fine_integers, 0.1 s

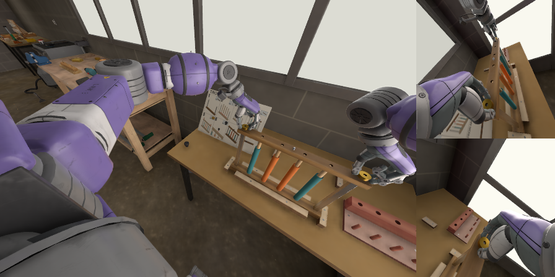R 534 -189 308, -1 0 -100, 5 -100 0, 24, tips 15 28 125, 24 67 125, 6 67 126, -10 42 57. L 534 191 308, 0 0 -100, -47 88 0, 23, tips 19 -28 124, 23 -66 125, 6 -65 125, -10 -41 57. Base. Head 37 44. Camera 86 49 666, 58 43 -70, 60 -80 0
53432,-18940,30783,-31389,-818,86,2416,1526,2810,12456,2369,6717,12540,622,6736,12616,-1019,4207,5667,53366,19138,30798,-7663,30458,29,2279,1909,-2756,12420,2312,-6569,12465,559,-6500,12470,-983,-4110,5708,0,0,0,6382,7700

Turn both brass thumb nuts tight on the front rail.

53352,-19001,30783,-31119,-4231,89,2824,1526,2510,12456,2369,6917,12540,622,6936,12516,-1017,4226,5597,53386,19278,30798,-10805,29492,31,2556,1709,-2656,12420,2312,-6769,12465,560,-6800,12470,-986,-4091,5738,-3,-1,-1,6378,7700
